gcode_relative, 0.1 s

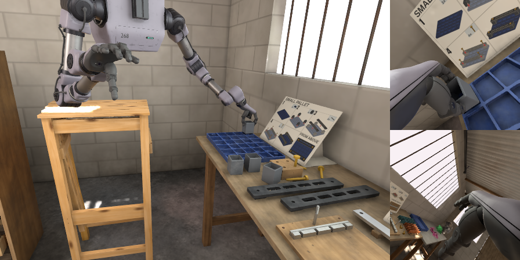R 485 -289 425, 83 -6 -56, 56 16 81, 96, tips 15 -12 123, 26 105 124, 5 106 125, -16 106 122, -40 102 103. L 276 648 86, -6 4 -100, -51 -86 0, 50, tips 15 -15 124, 23 -80 125, 5 -80 125, -12 -42 56, -28 -39 51. Base. Camera 1027 -560 482, -68 67 -31, 69 72 3

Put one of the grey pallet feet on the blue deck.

T2 G91 G1 X-0.2 Y0.0 Z-4.9 A0.0 B0.0 C0.0 S35.5
